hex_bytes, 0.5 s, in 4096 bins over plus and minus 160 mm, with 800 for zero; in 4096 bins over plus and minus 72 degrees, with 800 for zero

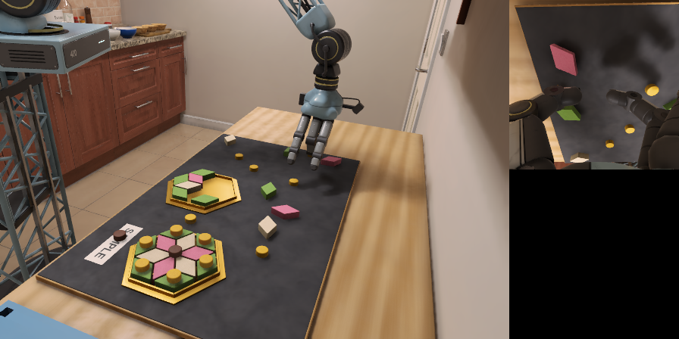R 194 411 934, -1 100 -1, -42 -1 -91, 34, tips 0 -30 158, 30 124 157, 0 28 160, -30 125 157. Camera 478, 2 46 89, 100 -5 0

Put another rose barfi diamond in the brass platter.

9975D189780280072BC61800800800800800800800800800800800800
